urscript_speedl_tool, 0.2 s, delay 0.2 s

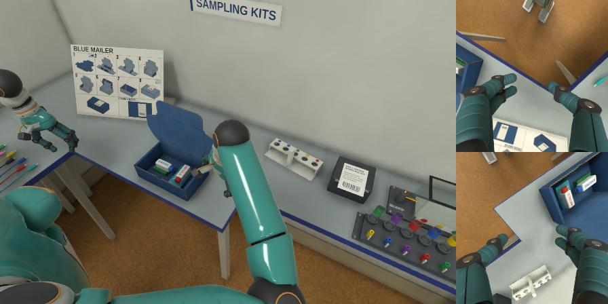R -34 566 436, -16 95 29, -51 -33 80, 78, tips 0 -48 145, 12 47 147, -12 47 147. L -537 567 568, 14 99 2, -99 14 1, 50, tips 0 34 145, 12 -33 146, -12 -33 146. Base. Camera 724, -1 72 69, 100 1 0

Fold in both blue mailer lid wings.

speedl(in_tool([-0.025, 0.049, -0.017, 0.02, 0.03, -0.80]), a=5) # right
rq_move(145) # right
set_thumb([0.000, 0.039, 0.000]) # right
set_index([0.000, -0.041, 0.000]) # right
set_middle([0.000, -0.042, 0.000]) # right
speedl(in_tool([-0.067, -0.103, -0.016, 0.06, -0.03, 0.80]), a=5) # left
rq_move(201) # left
set_thumb([0.000, -0.039, 0.000]) # left
set_index([0.000, 0.042, 0.000]) # left
set_middle([0.000, 0.042, 0.000]) # left
set_base([0.000, 0.000, 0.00])
